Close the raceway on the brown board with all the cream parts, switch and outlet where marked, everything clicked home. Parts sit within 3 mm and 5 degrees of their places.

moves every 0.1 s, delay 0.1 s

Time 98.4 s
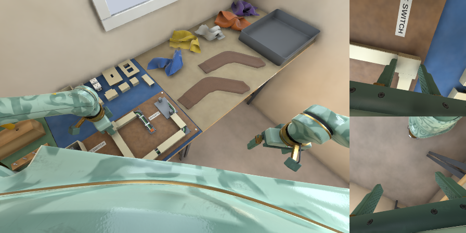C563 R583631282500600500401500514110e635548240 L431647309500600500438500579045e376559274

L500510500
L500509499
L500513499
L500513499
L500511499
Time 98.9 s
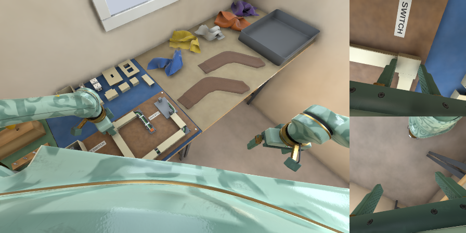C563 R583631283500600500401500514110e634548241 L431649310500600501438499579045e377561275

L500506499
L500500499
L500499499
hold
hold
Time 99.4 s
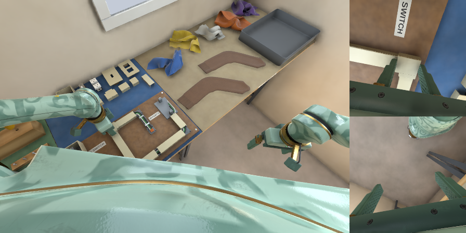C563 R583631282500600500401500514110e635548240 L431649309500600501438500578045e377560274

hold
L500499499500500500512
L500500499
L500500500
L500498500
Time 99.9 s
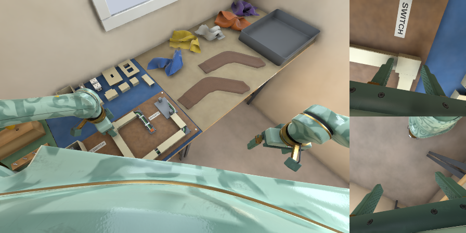C563 R583631282500600500401500514110e635548240 L431649309500600501438499578057e377560274

L500494500
L499490503
L496487516
L492486533
L489489549
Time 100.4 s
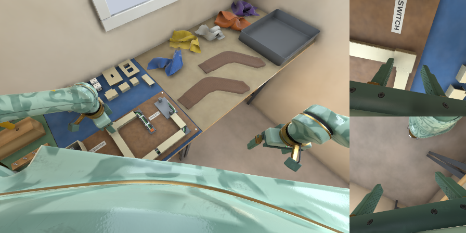C563 R583631282500600500401500514110e635548240 L430645313500600501438500579057e376559275

L487494559
L487498563
L486500563
L487502557
L489505548500500501500
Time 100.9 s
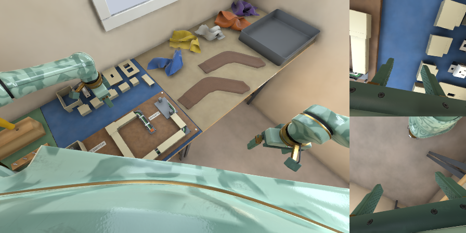C563 R583631282500600500401500514110e635548240 L423643344501600500438501579057e385561286

L492509535
L495510523
L497507511
L499503504
hold
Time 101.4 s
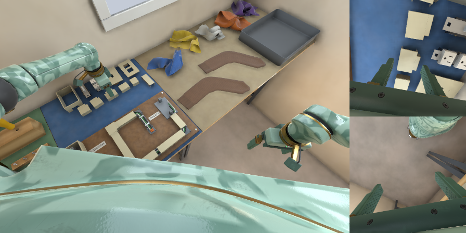C563 R583631282500600500401500514110e635548240 L420646358500600499438501579057e397565295

hold
L500505500
L500510501500501500500
L500512500
L499510500
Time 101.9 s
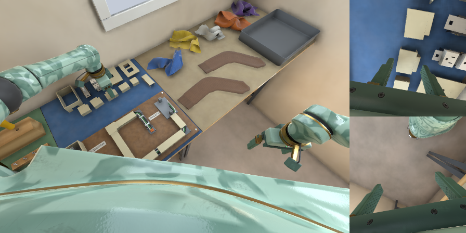C563 R583631282500600500401500514110e635548240 L421649358500600500439500579057e398566295

L500507500
L500503500
L500501500
L500500500500500500481
hold
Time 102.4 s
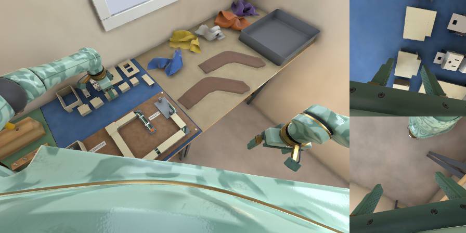C563 R583631282500600500401500514110e635548240 L420652358500600500439500579057e400568295

hold
hold
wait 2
L499496499501500500490
L501492498
L507485488500500500500
